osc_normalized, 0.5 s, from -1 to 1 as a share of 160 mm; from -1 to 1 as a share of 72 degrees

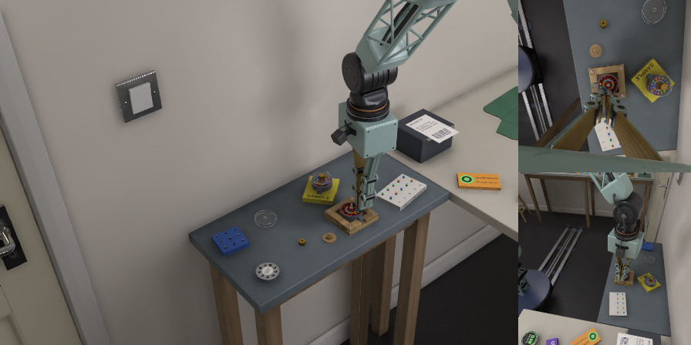R 878 -171 51, 0 0 -100, 97 -25 0, 3. Camera 70 636 990, 67 -43 -60, -58 -81 -7

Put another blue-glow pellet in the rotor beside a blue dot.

[0.001, -0.010, 0.016, 0.000, 0.000, 0.004, 0.79]
